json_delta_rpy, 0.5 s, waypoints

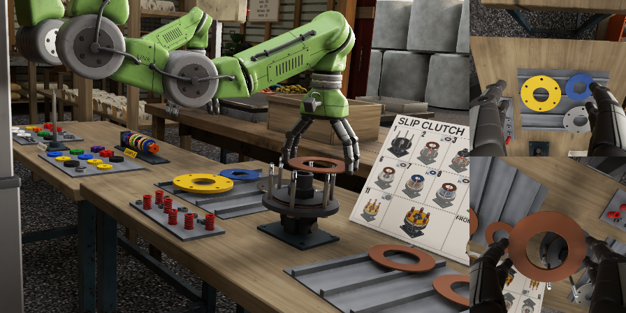R 480 -312 1016, 0 -1 -100, -37 93 0, 121, tips 19 -69 147, 18 68 147, -18 67 147, -18 -69 147. L 562 270 1037, 0 0 -100, 100 -1 0, 126, tips 18 74 147, 18 -74 147, -18 -74 147, -18 74 147. Base. Camera -318 -1005 1250, 62 75 -22, 78 -63 6

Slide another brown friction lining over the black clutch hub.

{"right": {"position": {"x": 35.2, "y": 77.2, "z": -0.4}, "rotation": {"roll": 0.6, "pitch": -0.3, "yaw": 7.1}, "grip": 0.84, "thumb": {"thumb_x": -0.3, "thumb_y": 11.0, "thumb_z": 2.5}, "index": {"index_x": 0.0, "index_y": -19.3, "index_z": 3.5}, "middle": {"middle_x": 0.0, "middle_y": -18.1, "middle_z": 3.9}, "ring": {"ring_x": 0.0, "ring_y": 20.3, "ring_z": 3.8}}, "left": {"position": {"x": 0.1, "y": 0.2, "z": -0.2}}, "base": {"forward": 0.1, "left": 0.0, "turn_left": 0.0}}
